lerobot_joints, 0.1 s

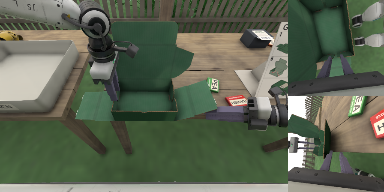R joints 21 92 -54 113 -23 37 -16, 381 -250 835, 31 81 -50, -13 -48 -87, 30. L joints 121 23 -126 102 -64 64 -30, 443 111 886, 1 0 -100, -100 6 -1, 36. Torso joints 300. Base. Head 0 53. Camera 143 0 1261, 61 0 -80, 0 -100 0
{"right_j1.pos": 21.3, "right_j2.pos": 91.6, "right_j3.pos": -54.5, "right_j4.pos": 113.0, "right_j5.pos": -22.8, "right_j6.pos": 37.4, "right_j7.pos": -15.8, "right_grip.pos": 23, "left_j1.pos": 121.3, "left_j2.pos": 23.2, "left_j3.pos": -126.1, "left_j4.pos": 102.2, "left_j5.pos": -64.5, "left_j6.pos": 64.4, "left_j7.pos": -29.7, "left_grip.pos": 28, "t1.pos": 300.4, "forward.pos": 0.0, "left.pos": 0.0, "turn_left.pos": 0.0, "pan.pos": 0.0, "tilt.pos": 52.8}

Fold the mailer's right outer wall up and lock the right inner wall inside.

{"right_j1.pos": 21.4, "right_j2.pos": 91.5, "right_j3.pos": -54.4, "right_j4.pos": 113.0, "right_j5.pos": -23.1, "right_j6.pos": 37.5, "right_j7.pos": -15.3, "right_grip.pos": 23, "left_j1.pos": 120.4, "left_j2.pos": 23.1, "left_j3.pos": -126.8, "left_j4.pos": 102.7, "left_j5.pos": -65.1, "left_j6.pos": 63.4, "left_j7.pos": -29.2, "left_grip.pos": 30, "t1.pos": 299.6, "forward.pos": 0.0, "left.pos": 0.0, "turn_left.pos": 0.0, "pan.pos": 0.0, "tilt.pos": 52.8}
